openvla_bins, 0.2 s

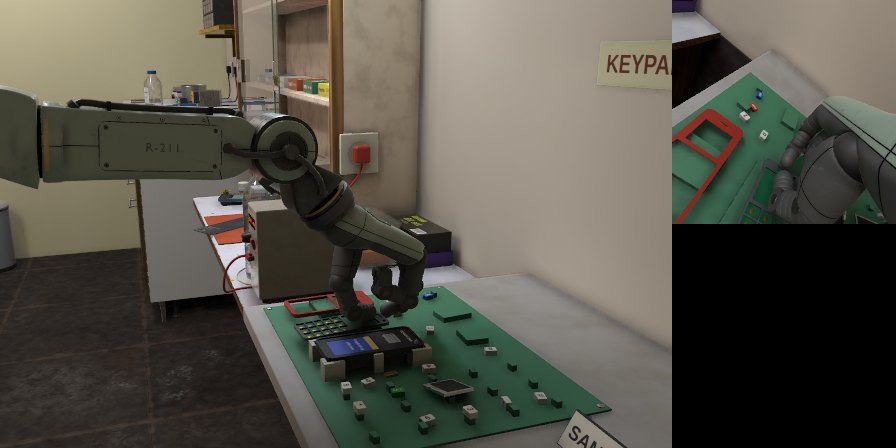R 55 120 807, 3 96 27, 94 -12 32, 0, tips 22 43 129, 24 68 131, 8 53 76, -13 50 69. Base. Camera 342, -1 -97 -26

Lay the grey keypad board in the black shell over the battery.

128 126 127 128 128 128 0 128 128 128 128 128 128 128 128 128 128 129 127 128 128 128
